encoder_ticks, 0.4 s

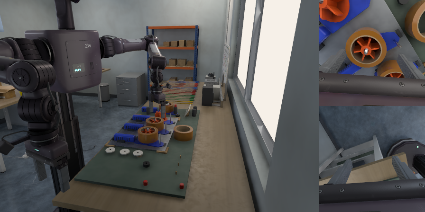R joints 115 73 -124 99 -79 5 24, 439 -423 180, 0 0 -100, -100 0 0, 84. L joints 99 69 -116 124 -73 -7 25, 361 279 124, 0 0 -100, 88 -47 0, 110. Torso joints 801. Base. Camera 920 -697 551, -46 83 -32, 88 48 -1
3362,2879,632,3174,1149,2108,2323,84,3175,2832,723,3457,1219,1964,2331,110,801,0,0,2048

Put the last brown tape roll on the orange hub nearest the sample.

3362,2881,632,3175,1150,2107,2324,84,3174,2686,742,3235,1230,2054,2265,110,802,0,0,2048
